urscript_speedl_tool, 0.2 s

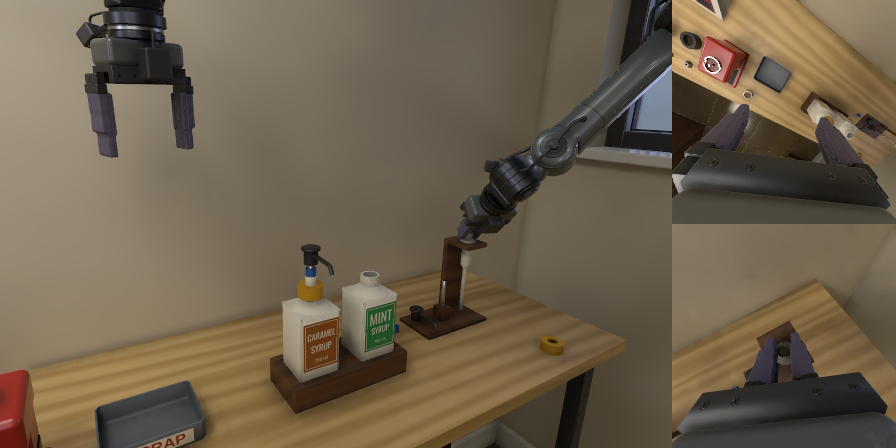R 306 277 935, -14 70 71, 98 0 19, 21. L -244 56 571, 0 100 4, 62 -2 78, 94. Base. Camera 485, 0 27 96, 100 -2 0

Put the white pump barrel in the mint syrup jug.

speedl(in_tool([0.000, 0.000, 0.000, 0.00, 0.00, 0.00]), a=5) # right
rq_move(254) # right
speedl(in_tool([0.000, 0.000, 0.000, 0.00, 0.00, 0.00]), a=5) # left
rq_move(0) # left
set_base([0.000, 0.000, 0.00])
